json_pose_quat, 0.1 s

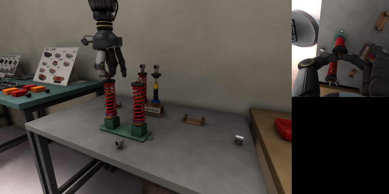R 657 126 239, 0 0 -100, 99 14 0, 9, tips 0 -18 159, 30 95 176, 0 14 161, -30 95 176. Camera 141 -244 343, 89 35 -30, 37 -93 0
{"arm": {"position": [0.657, 0.126, 0.239], "rotation": [0.002, 0.654, 0.756, 0.001], "gripper": 0.009, "thumb": [0.000, -0.018, 0.159], "index": [0.030, 0.095, 0.176], "middle": [0.000, 0.014, 0.161], "ring": [-0.030, 0.095, 0.176]}}

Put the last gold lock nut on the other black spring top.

{"arm": {"position": [0.657, 0.126, 0.238], "rotation": [0.003, 0.799, 0.601, 0.000], "gripper": 0.000, "thumb": [0.000, -0.007, 0.152], "middle": [0.000, -0.004, 0.150], "ring": [-0.030, 0.096, 0.176]}}
